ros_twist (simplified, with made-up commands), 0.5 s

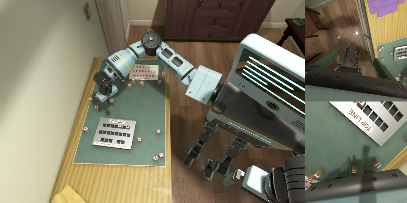R 270 -688 85, 1 0 -100, 97 -24 1, 31. L 432 10 446, 0 0 -100, 0 -100 0, 110. Base. Camera 596 -184 949, -46 -29 -84, -54 84 0

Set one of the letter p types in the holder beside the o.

right_twist: {linear: {x: -0.076, y: -0.116, z: -0.025}, angular: {x: 0.02, y: 0.00, z: -0.67}}
right_gripper: {position: 0.031}
left_twist: {linear: {x: 0.000, y: 0.000, z: 0.000}, angular: {x: 0.00, y: 0.00, z: 0.00}}
left_gripper: {position: 0.110}
cmd_vel: {linear: {x: 0.000, y: 0.000}, angular: {z: 0.000}}
